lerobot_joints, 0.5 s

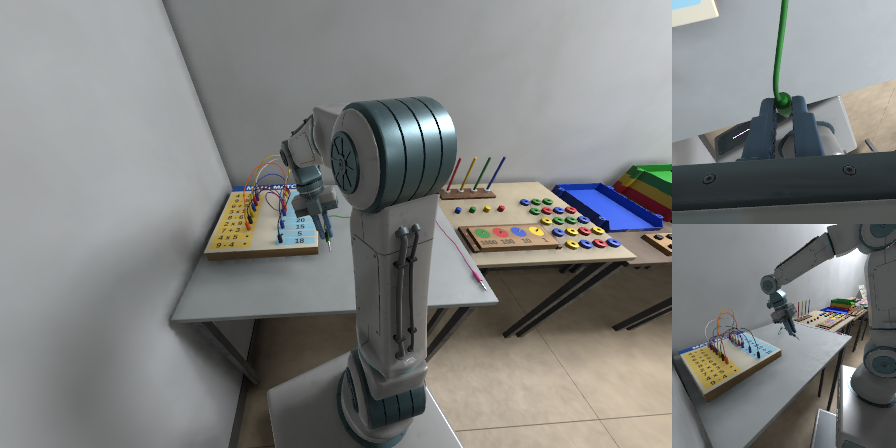R joints 10 11 11 108 -10 83 27, 412 -30 145, -37 -14 -92, -33 -90 27, 13. Torso joints 370. Base. Head -23 43. Camera -1 117 587, 67 -29 -68, -39 -92 0
{"j1.pos": 9.6, "j2.pos": 11.3, "j3.pos": 11.0, "j4.pos": 107.8, "j5.pos": -9.6, "j6.pos": 83.4, "j7.pos": 27.1, "grip.pos": 11, "t1.pos": 370.2, "forward.pos": 0.0, "left.pos": 0.0, "turn_left.pos": 0.0, "pan.pos": -23.2, "tilt.pos": 42.9}

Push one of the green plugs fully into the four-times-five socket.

{"j1.pos": -9.1, "j2.pos": 9.2, "j3.pos": 18.1, "j4.pos": 107.6, "j5.pos": -27.3, "j6.pos": 69.0, "j7.pos": 65.2, "grip.pos": 0, "t1.pos": 370.2, "forward.pos": 0.0, "left.pos": 0.0, "turn_left.pos": 0.0, "pan.pos": -23.2, "tilt.pos": 42.9}
